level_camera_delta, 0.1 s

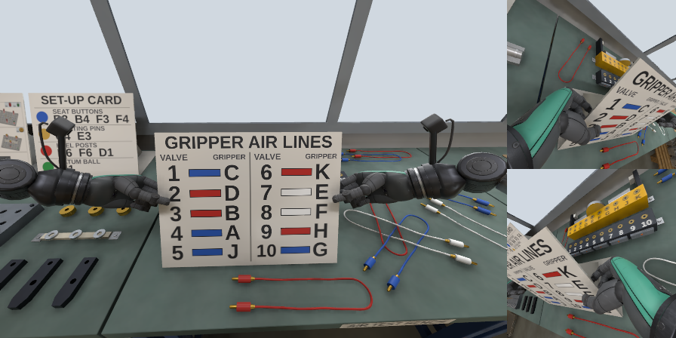R 182 280 293, -92 33 -22, -3 50 87, 12, tips 15 28 124, 15 66 126, 6 43 75, -10 40 66, -21 39 60. L -184 283 284, 94 31 -16, 1 -50 -86, 11, tips 15 -28 124, 15 -66 126, 6 -43 75, -10 -40 66, -22 -39 60. Base. Camera 426, 1 58 81, 100 -1 0

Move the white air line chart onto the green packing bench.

R501499500501501500493t500505500i500494500m500500500r500500500l500500501 L499500501500500500492t500495500i500507500m500500500r499500500l500500500 B500500500
